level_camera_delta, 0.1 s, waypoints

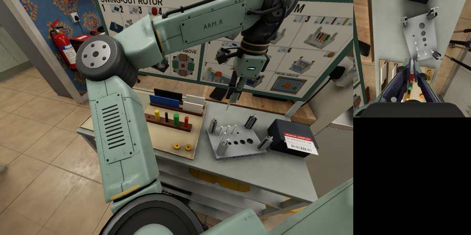R 191 285 362, -1 100 0, -13 0 -99, 7. Base. Head -23 47. Camera 1347, 0 73 68, 100 0 0

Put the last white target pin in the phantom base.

R562539486500499499493 B500500501 E501500
